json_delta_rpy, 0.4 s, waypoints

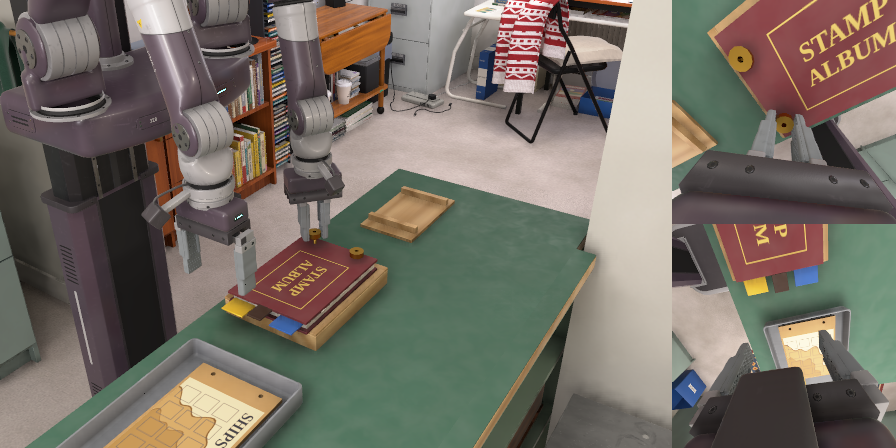R 428 -260 165, 1 0 -100, 100 0 1, 94. L 393 30 82, 1 0 -100, -65 -76 0, 24. Base. Camera 1049 -892 747, -48 72 -50, 84 55 -1

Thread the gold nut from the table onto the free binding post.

{"right": {"position": {"x": -0.4, "y": 0.0, "z": 0.1}}, "left": {"position": {"x": -1.3, "y": 3.0, "z": -2.5}, "rotation": {"roll": 0.0, "pitch": -0.1, "yaw": -0.1}, "grip": 0.00}, "base": {"forward": 0.1, "left": -0.1, "turn_left": 0.0}}
